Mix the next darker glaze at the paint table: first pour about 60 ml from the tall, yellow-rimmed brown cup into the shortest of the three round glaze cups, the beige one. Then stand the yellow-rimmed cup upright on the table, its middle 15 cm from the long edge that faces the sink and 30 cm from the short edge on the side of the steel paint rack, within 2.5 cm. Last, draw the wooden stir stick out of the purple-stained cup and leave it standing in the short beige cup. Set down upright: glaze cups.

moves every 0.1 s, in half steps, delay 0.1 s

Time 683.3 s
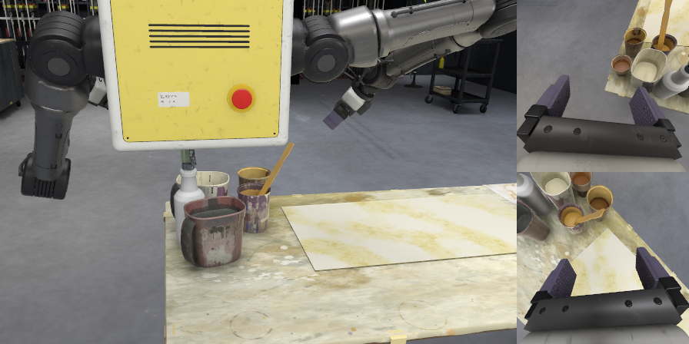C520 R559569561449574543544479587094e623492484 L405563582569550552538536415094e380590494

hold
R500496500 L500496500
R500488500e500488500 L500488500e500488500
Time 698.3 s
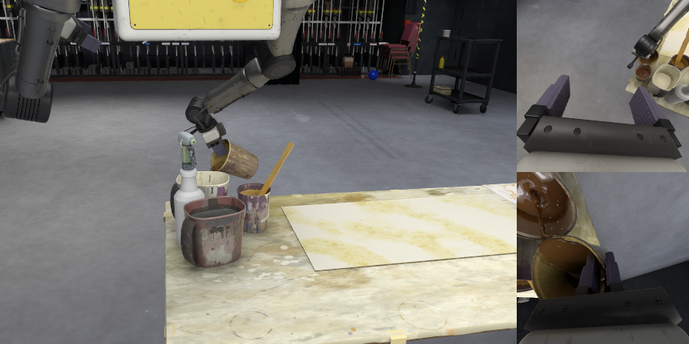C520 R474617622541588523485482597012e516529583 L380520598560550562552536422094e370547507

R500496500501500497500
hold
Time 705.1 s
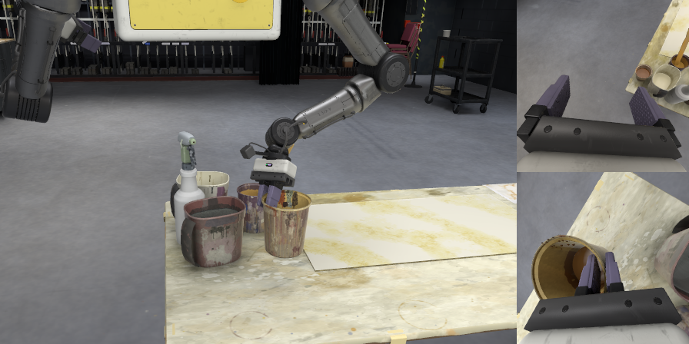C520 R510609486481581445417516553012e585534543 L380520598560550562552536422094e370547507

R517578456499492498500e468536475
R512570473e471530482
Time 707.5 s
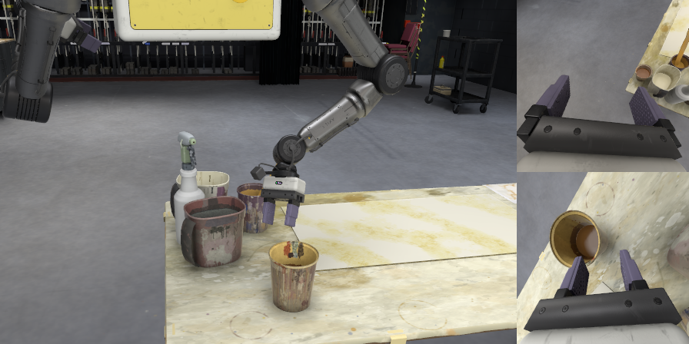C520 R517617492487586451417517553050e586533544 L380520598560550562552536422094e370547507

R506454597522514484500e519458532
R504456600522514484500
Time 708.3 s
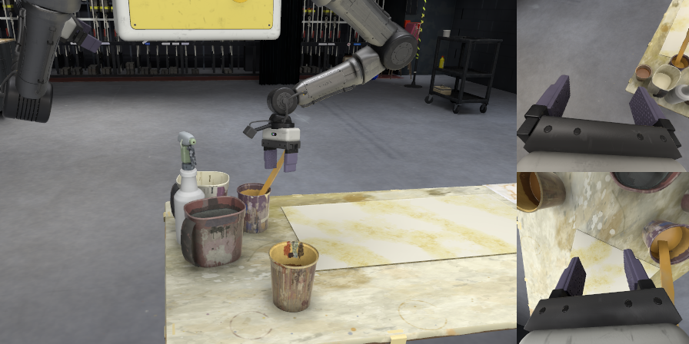C520 R520598535501598482433514573060e592517555 L380520598560550562552536422094e370547507

R508462603522514484500
R506464604522514484500
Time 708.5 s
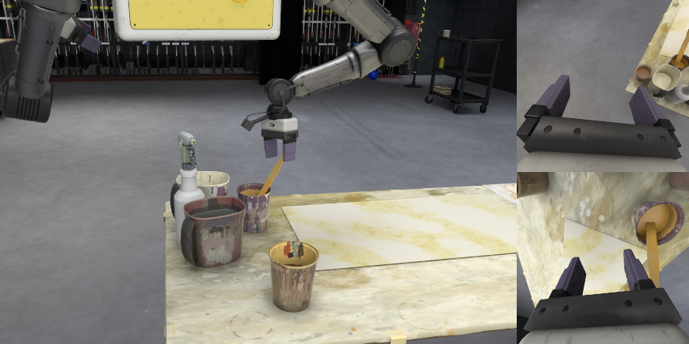C520 R520593545506599490437511577060e592515557 L380520598560550562552536422094e370547507

R508468603524514483500
R509474602524514483500
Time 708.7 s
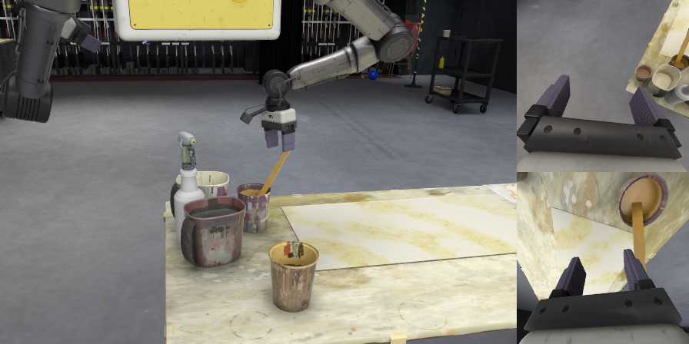C520 R521589557511599497442509581060e592513560 L380520598560550562552536422094e370547507

R511488594523512486500e486492526
R512502578519510487500
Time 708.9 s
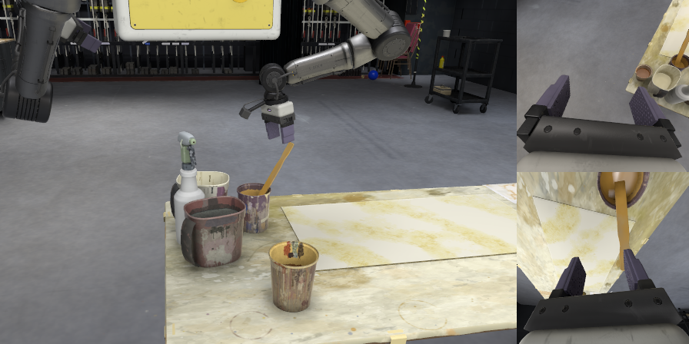C520 R522586568518598505447505584060e590512562 L380520598560550562552536422094e370547507

R513514551512506492500
R510520522
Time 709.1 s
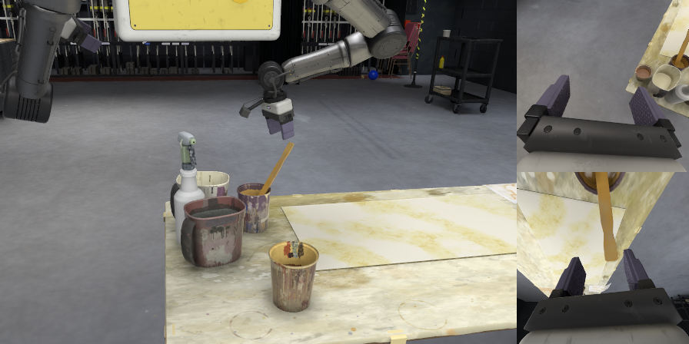C520 R523586576523597512450501587060e589511565 L380520598560550562552536422094e370547507

R504516507
hold
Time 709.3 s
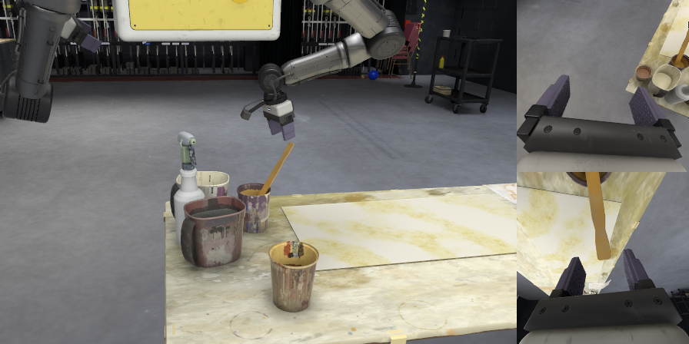C520 R525588579524596513451500587060e588512565 L380520598560550562552536422094e370547507

hold
hold
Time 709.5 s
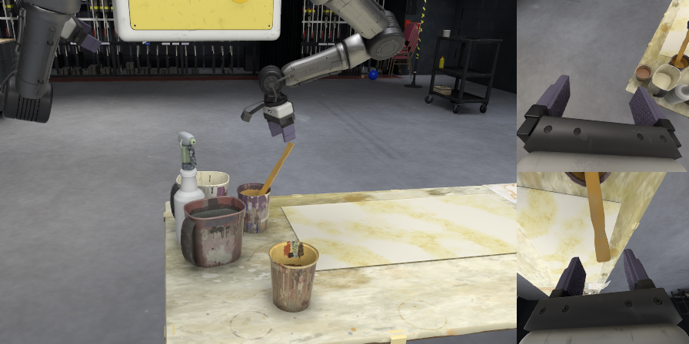C520 R525589580524596513451500587060e588512565 L380520598560550562552536422094e370547507

hold
hold
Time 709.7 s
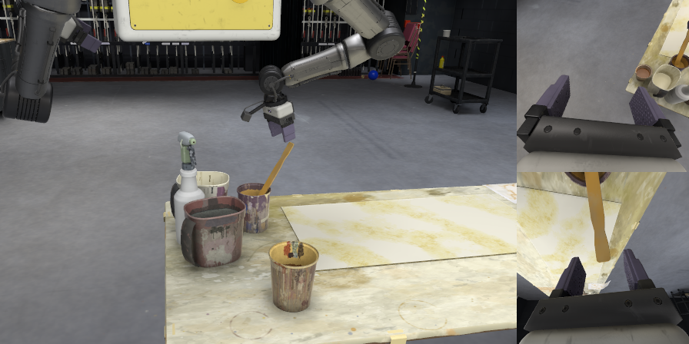C520 R525589580524596513451500587060e588512565 L380520598560550562552536422094e370547507

R507516502
R512536504
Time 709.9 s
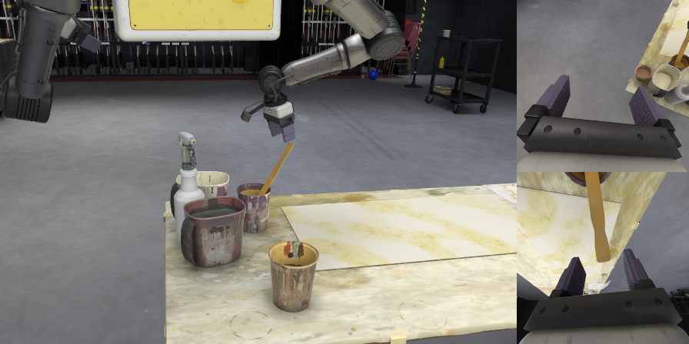C520 R525589580524596513451500587060e588512565 L380520598560550562552536422094e370547507

R515552506499500503500
R515556508
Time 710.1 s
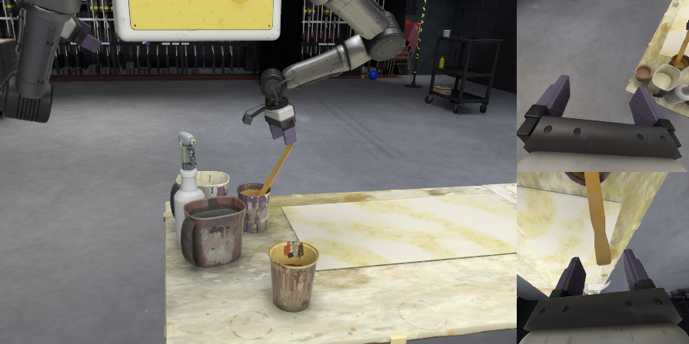C520 R526593580524596513451500587060e588513565 L380520598560550562552536422094e370547507

R513552508
R510542505500502500460
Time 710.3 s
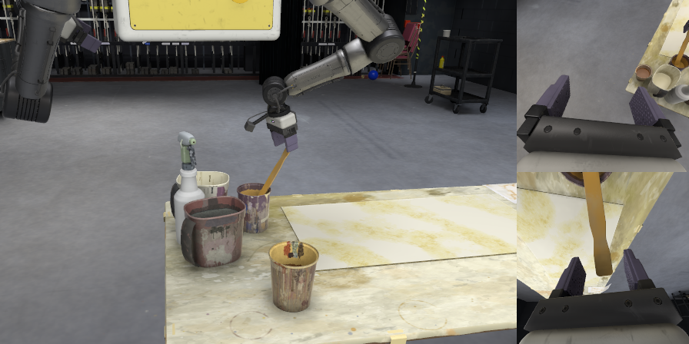C520 R528599581523596513451500587060e588515564 L380520598560550562552536422094e370547507

R508530504500500500460
R505520503500500500460
